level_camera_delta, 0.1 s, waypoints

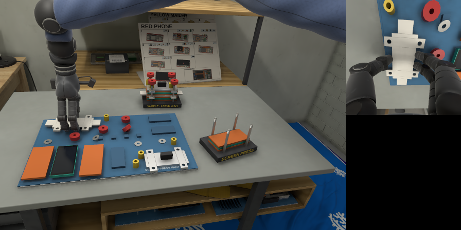R -309 491 727, -1 100 0, 13 0 -99, 53, tips 0 -38 176, 15 37 178, -15 37 178. Base. Camera 522, 4 52 85, 100 -7 0

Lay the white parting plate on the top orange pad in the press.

R499497500500499500485t500512498i500491498m500490498 B500500500
